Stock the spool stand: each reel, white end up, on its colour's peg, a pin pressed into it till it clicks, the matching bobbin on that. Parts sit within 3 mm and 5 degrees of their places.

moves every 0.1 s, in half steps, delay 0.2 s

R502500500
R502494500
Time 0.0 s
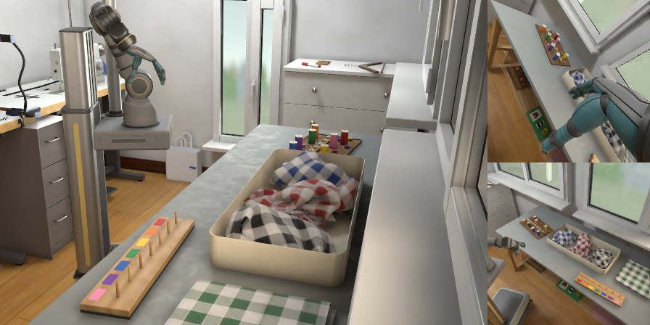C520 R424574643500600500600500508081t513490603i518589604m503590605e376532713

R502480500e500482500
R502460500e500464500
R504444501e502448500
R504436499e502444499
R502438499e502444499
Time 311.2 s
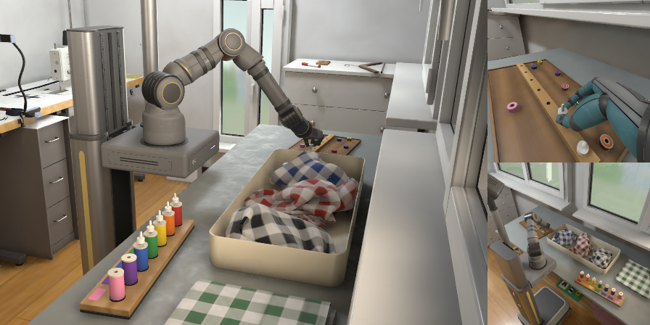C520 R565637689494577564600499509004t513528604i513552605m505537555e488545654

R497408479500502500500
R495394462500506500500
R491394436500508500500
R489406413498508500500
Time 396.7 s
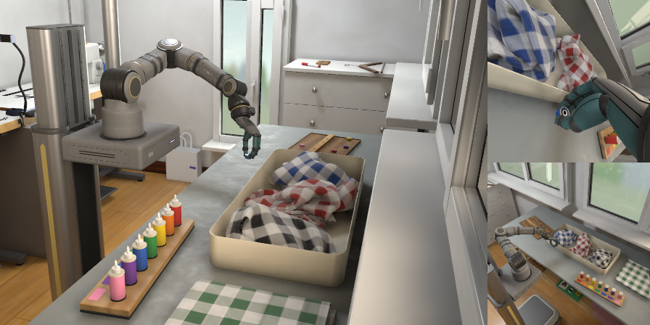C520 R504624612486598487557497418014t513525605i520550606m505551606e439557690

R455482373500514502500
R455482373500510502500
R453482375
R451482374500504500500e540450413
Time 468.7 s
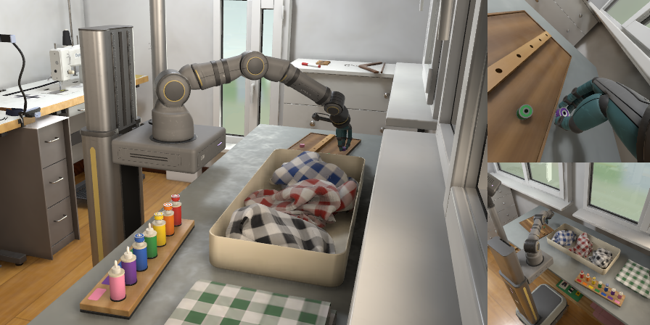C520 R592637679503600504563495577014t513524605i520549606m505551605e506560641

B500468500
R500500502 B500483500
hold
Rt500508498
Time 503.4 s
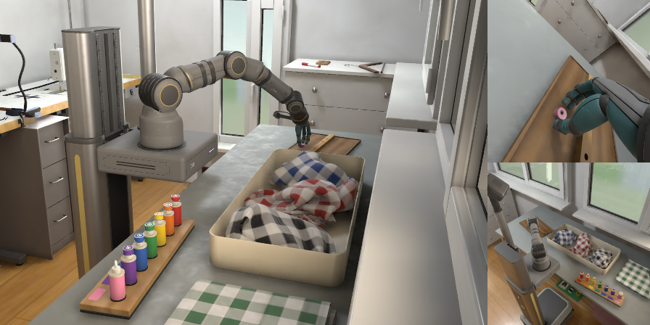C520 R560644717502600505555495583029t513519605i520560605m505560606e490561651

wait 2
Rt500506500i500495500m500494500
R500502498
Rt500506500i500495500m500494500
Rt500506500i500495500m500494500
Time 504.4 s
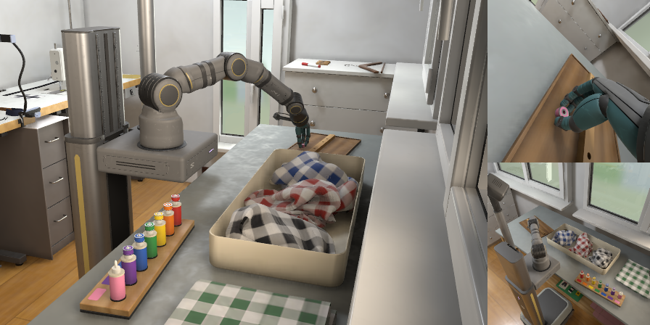C520 R560645717502600505555495583015t513524605i520553606m505551606e491562652

Rt501511497i499496498m500496498
hold
hold
hold
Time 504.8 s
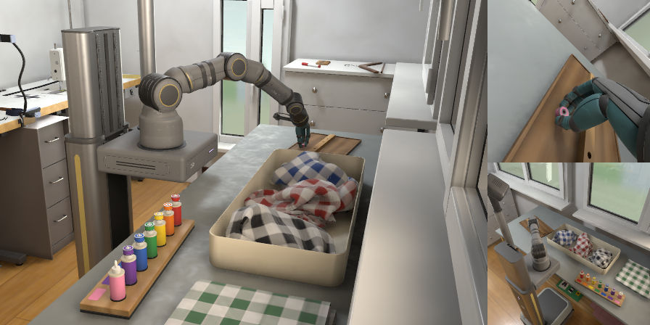C520 R560645717502600505555495583013t513525605i520552605m505550605e491562652

hold
hold
hold
hold
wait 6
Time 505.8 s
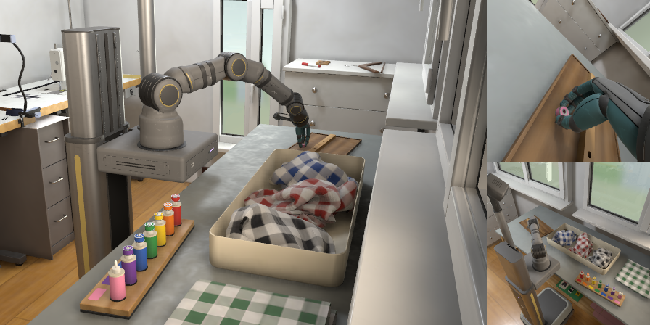C520 R560645717502600505555495583013t513526605i520552605m505551605e491562652

R500498498
R500496498
R500488498
R500478498
R499468498
R499460498
R499462498
hold
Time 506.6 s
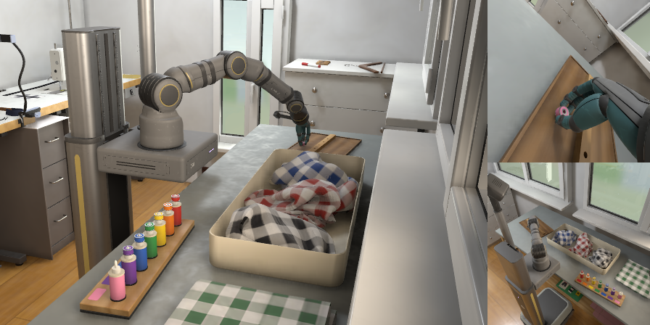C520 R560642717503600505555495583013t513526605i520552605m505551605e490559651

R500486500
R500496500
hold
hold
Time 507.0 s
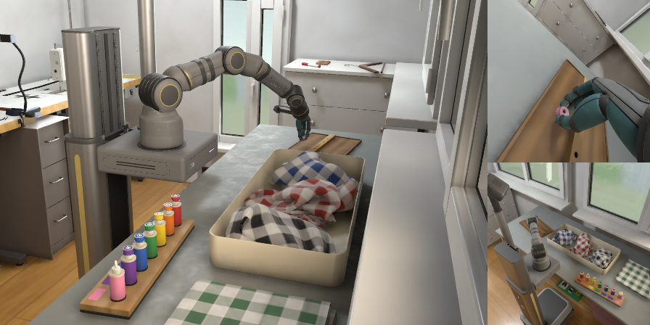C520 R560638717503600505555495583013t513526605i520552605m505551605e489557651

hold
hold
R499498498
R499498496
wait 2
R499498498
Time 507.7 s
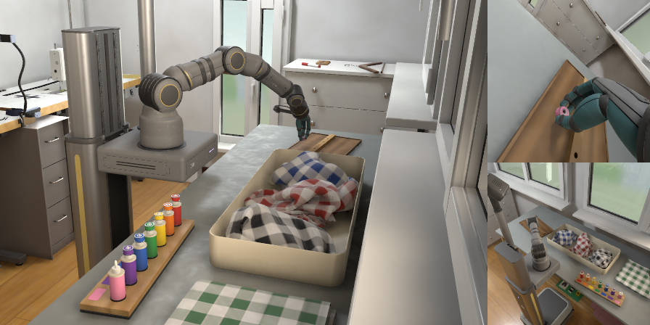C520 R560638717503600505555495583013t513526605i520552605m505551605e489557651

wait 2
R499466496
R500434490500502500500
R500398473500504500500
R500388452500506500500
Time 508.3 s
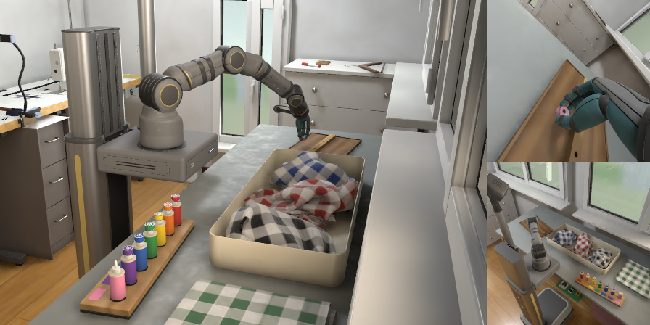C520 R560636717503600505555495583013t513526605i520552605m505551605e488554651

R500392426500506500500e468410463
R499408405500508500500
R499430386500508500500
R500450374500510500500t500508498
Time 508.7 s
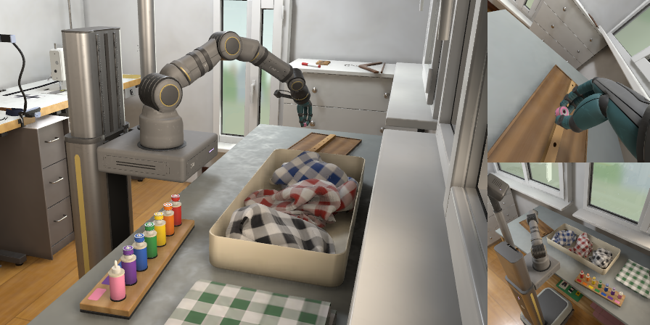C520 R560619709503600505557494582013t513526605i520552605m505551605e484540645

R500470366500510500500
R499484362500510502500
R498492361500512502500
R498496361500512502500
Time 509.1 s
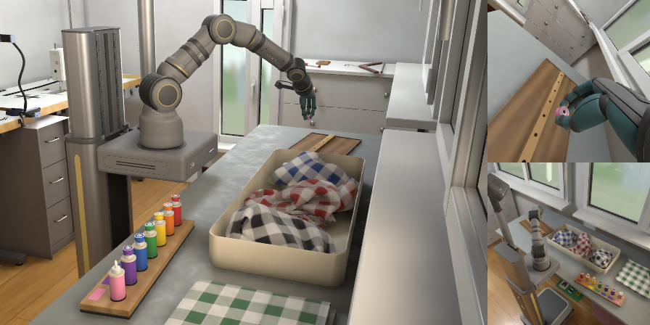C520 R560611689504600505562494578013t513526605i520552605m505551605e480529634

R499498362500514500500
R500500360500514500500e481476452
R500500360500516500500e482480456
R500500360500516502500
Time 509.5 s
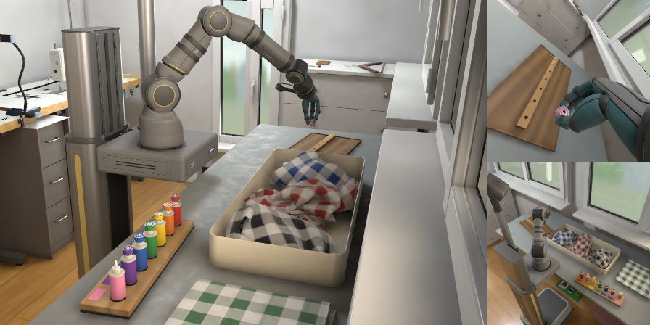C520 R560610666504600505567494574013t513526605i520552605m505551605e478524623

R499498362498518501500
R500498360500518502500
R499498362500518500500
R499500362500518500500
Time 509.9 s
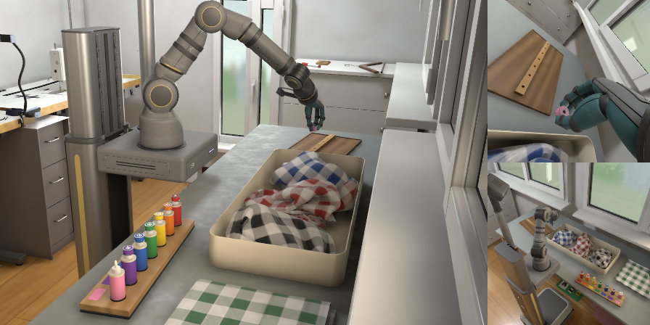C520 R560610644504600504574494567013t513526605i520552605m505551605e475522617

R498500361500518500500
R496500361498520500500
R492498360500520500500
R487498363500520500500
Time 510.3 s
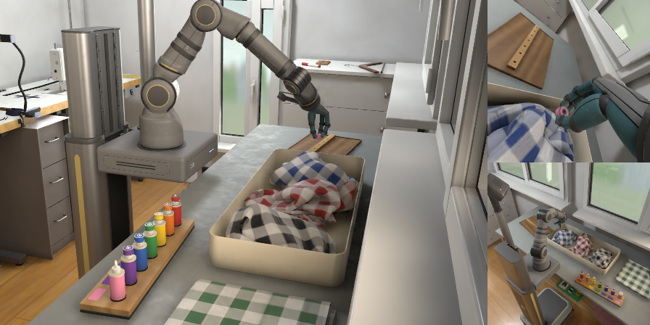C520 R560610621504600504580494559013t513526605i520552605m505551605e474521610

R483500362500520502500
R479500363498522501500
R474500366498522501500e500504473
R467500366500522500500e499504473
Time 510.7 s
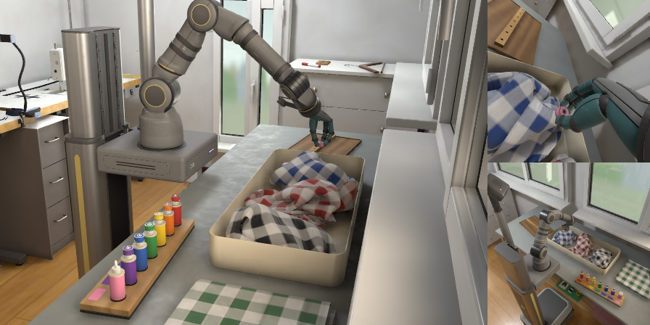C520 R558610599505600503587494550013t513526605i520552605m505551605e474521604

R461500369500522500500
R457500368500522500500
R450500370500522500500
R447500373500524500500
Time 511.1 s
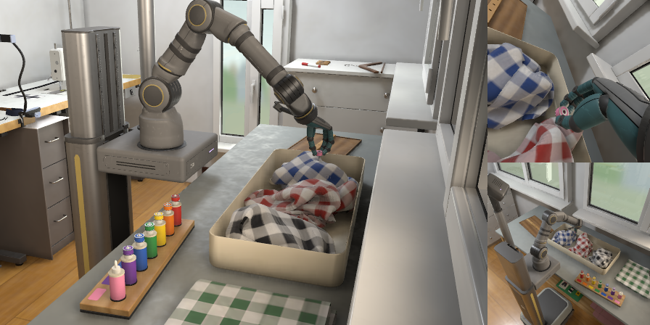C520 R553610577505600502592494538013t513526605i520552605m505551605e474522600

R440500376500526500500
R435500379500526500500
R431500382500528500500
R426502385500528500500
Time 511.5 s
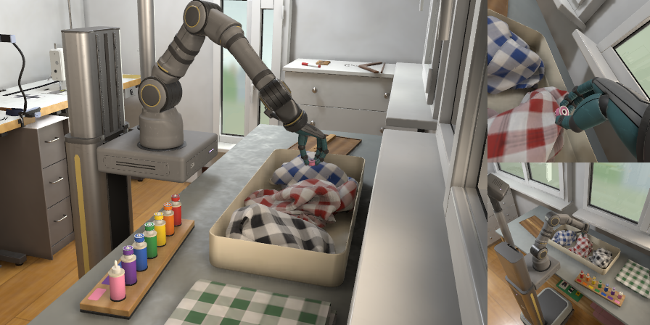C520 R544610556505600502597494525013t513526605i520552605m505551605e472523594

R421502387500530502500
R416502390498532501500
R413500396500534502500e488506474
R410500399500534500500e488506474
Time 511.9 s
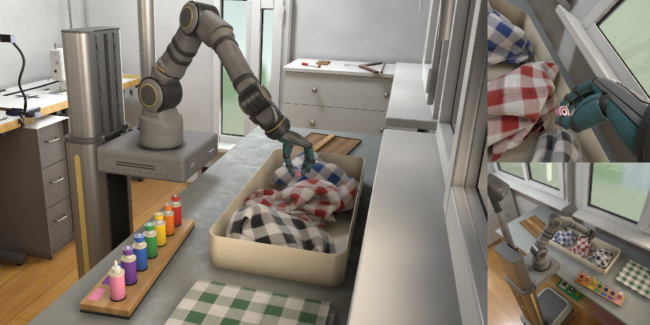C520 R532610537505600501599495510013t513526605i520552605m505551605e470524588

R405500402500536500500
R402500403498536500500
R400500405498538500500
R399502409500538500500
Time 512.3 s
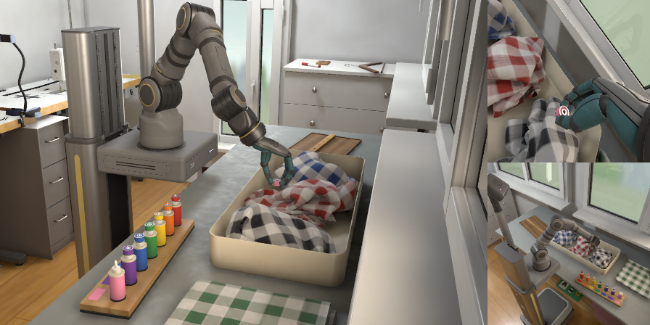C520 R517610521505600500599495490013t513526605i520552605m505551605e468525583

R397502408500540500500
R397502408500540500500
R397502408500542502500
R397502408500542502500
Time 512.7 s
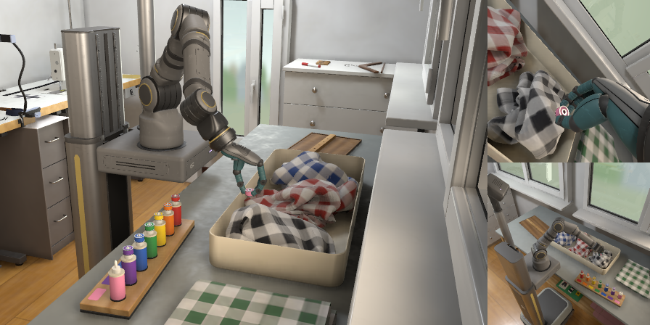C520 R501611505506600499595494469013t513526605i520552605m505551605e464527578

R399500411500544502500
R399500411500544500500e489530460
R399500411500544500500
R399502409498546500500
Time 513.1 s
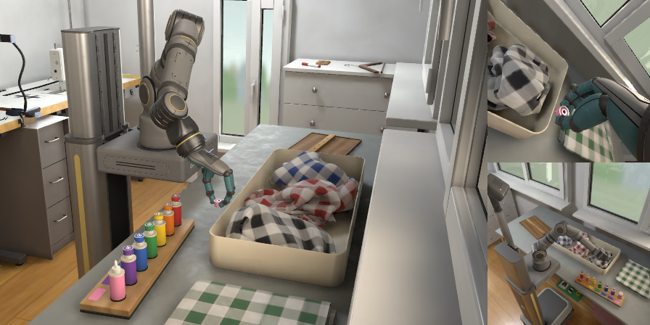C520 R484611490504600498585495447013t513526605i520552605m505551605e462531571

R399502409498546501500
R399502409498548501500
R399502409500548502500
R397506410500548500500
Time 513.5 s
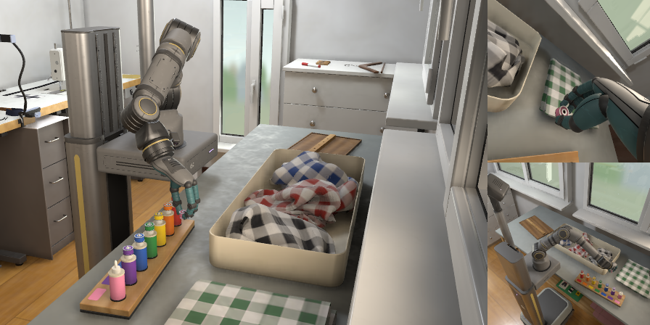C520 R467611475504600497568495427013t513526605i520552605m505551605e459537564

R401516411500548500500
R403528416498546500500
R424542432498534501500
R448550454498520501500
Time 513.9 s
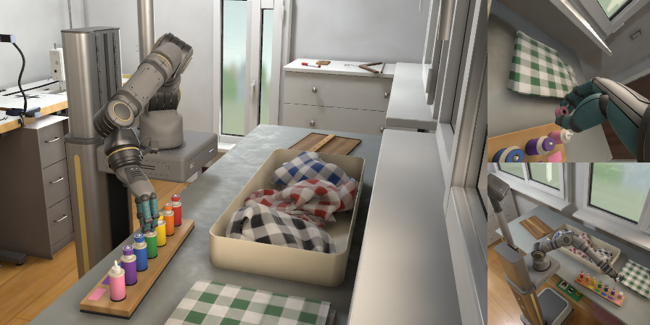C520 R450613460503600497546496411013t513526605i520552605m505551605e454548556

R473540475
hold
hold
hold
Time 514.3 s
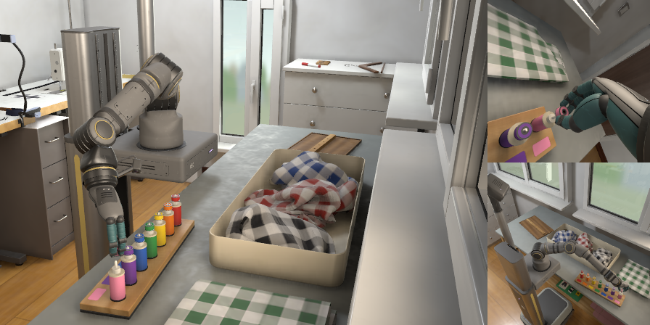C520 R442620453502600496535495407013t513526605i520552605m505551605e450556551

hold
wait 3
R503500503
hold
hold
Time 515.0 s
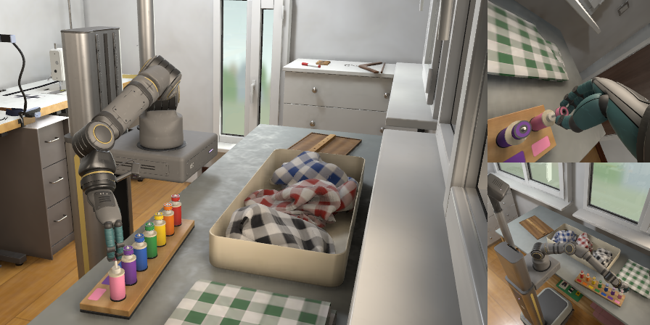C520 R442620452502600495535495407013t513526605i520552605m505551605e450556551

R502498500
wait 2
R502504500
R502508500
R504514501
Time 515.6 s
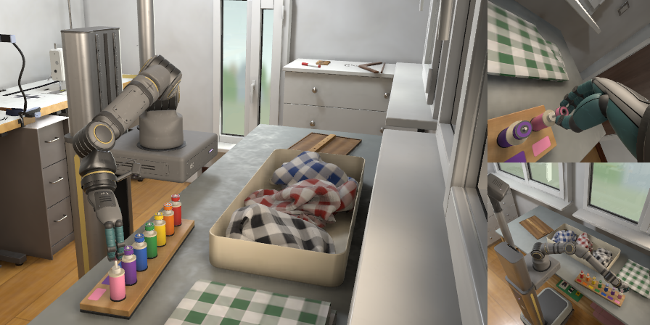C520 R442620453502600495535495407013t513526605i520552605m505551605e450556551

R502516500
R502520500
R500520500
hold
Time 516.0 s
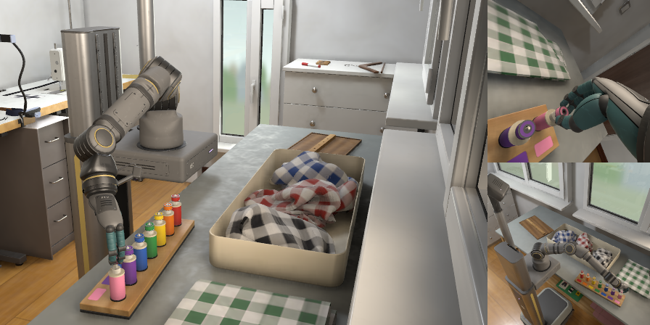C520 R442623453502600495535495407013t513526605i520552605m505551605e450557551

hold
hold
R502500500
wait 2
R502500500t500504499i500498499m500498499
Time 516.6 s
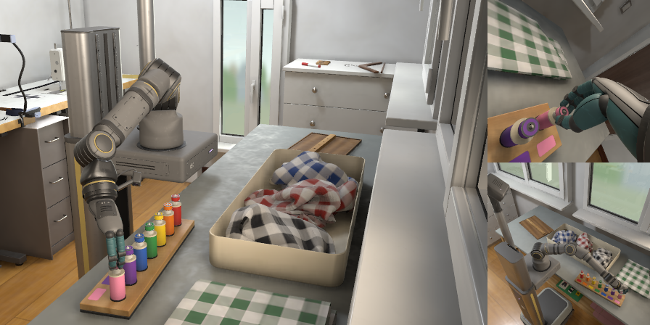C520 R442625453502600495535495407013t513526605i520552605m505551605e450558551

Rt500499500i500499500m500499500
Ri500501500m500501500
Rt500499500i500502500m500502500
R500500502t500498500i500503500m500503500
Rt500497500i500503500m500503500
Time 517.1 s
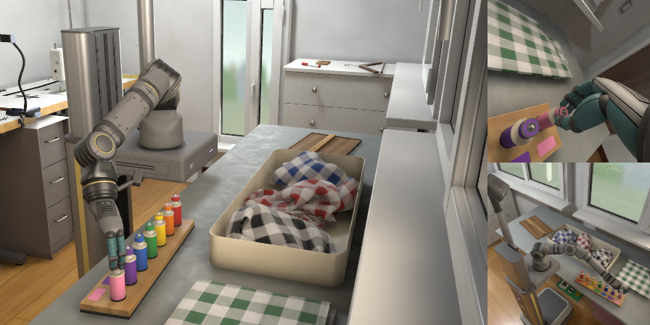C520 R442625453502600495535495407016t513524605i520553605m505551606e450558551

Rt500492500i500508500m500510500
R502496500
R502476500
R502450500e507484506
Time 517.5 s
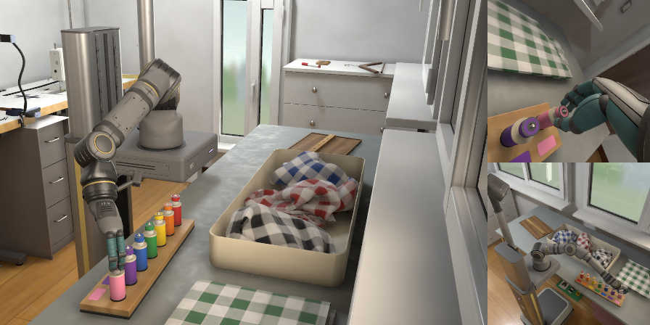C520 R442625453502600495535495407027t513519605i520559605m505558606e450558551

R502414500e508472510
R501388502
R500374516
R496378534
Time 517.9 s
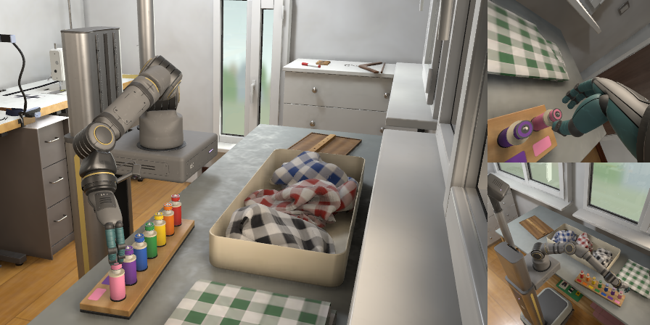C520 R442617453502600495535495407034t513516605i520562605m505562606e451554552

R495406552
R496440559
R497470547
hold
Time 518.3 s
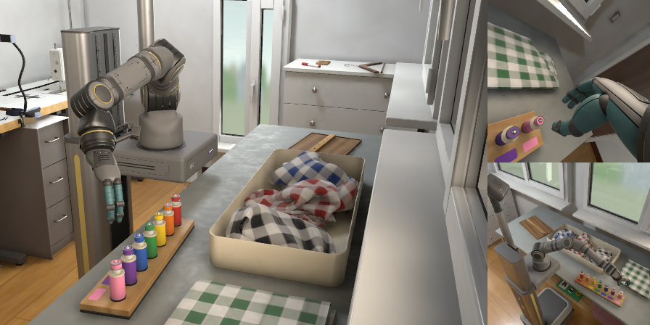C520 R441598458502600495535495407034t513516605i520562605m505562606e453542559

hold
hold
R502500500
hold
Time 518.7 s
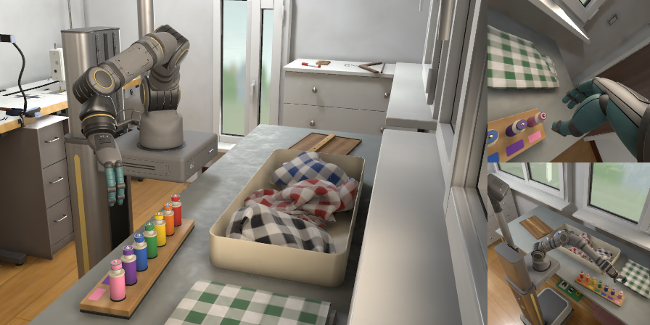C520 R441596463502600495535495407034t513516605i520562605m505562606e454539561

hold
R502500500
hold
hold
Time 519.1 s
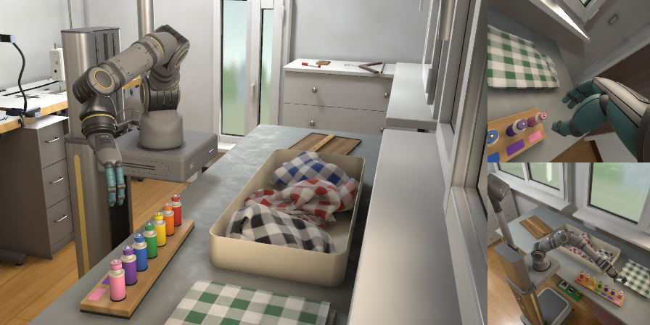C520 R441596463502600495535495407034t513516605i520562605m505562606e454539561

hold
hold
hold
hold
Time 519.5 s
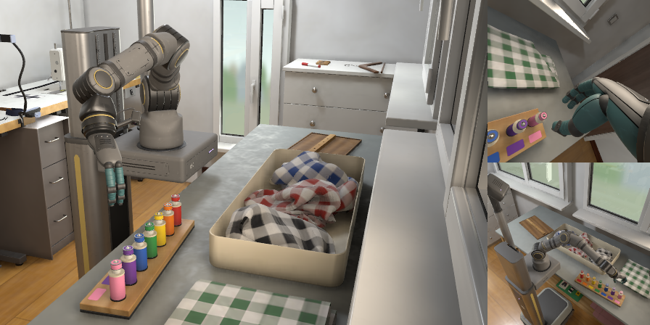C520 R441596463502600495535495407034t513516605i520562605m505562606e454539561

done
